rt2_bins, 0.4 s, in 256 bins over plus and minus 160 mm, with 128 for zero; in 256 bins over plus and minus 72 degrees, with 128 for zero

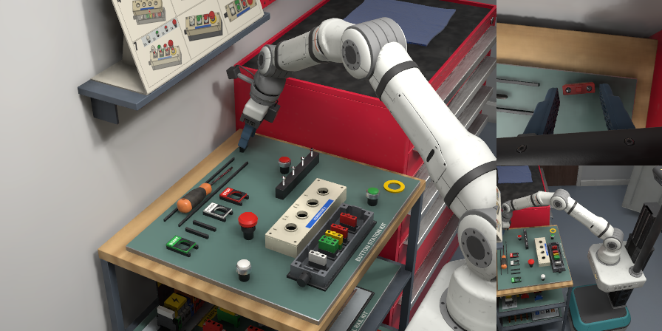R 740 -327 848, 34 6 -94, 20 -98 1, 45. Base. Camera -116 1024 1799, 45 -71 -54, -85 -52 -3

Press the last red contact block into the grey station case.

0 128 128 127 129 127 128 255 128 128 128
